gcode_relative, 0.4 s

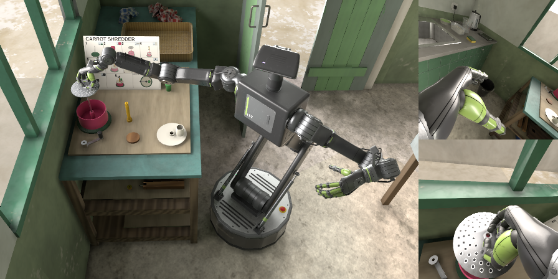R 514 -757 256, 41 11 -90, 27 -96 0, 4, tips 17 33 106, 18 60 108, 6 45 63, -10 43 56, -22 42 51. L 232 414 377, 12 -86 -50, -99 -14 1, 96, tips 15 12 123, 21 -106 124, 4 -106 125, -13 -107 122, -28 -104 102. Base. Camera 1164 634 1575, -49 -42 -77, -68 73 3

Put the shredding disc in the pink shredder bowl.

T1 G91 G1 X0.6 Y-1.3 Z-6.9 A0.1 B-1.0 C0.0 S0.2
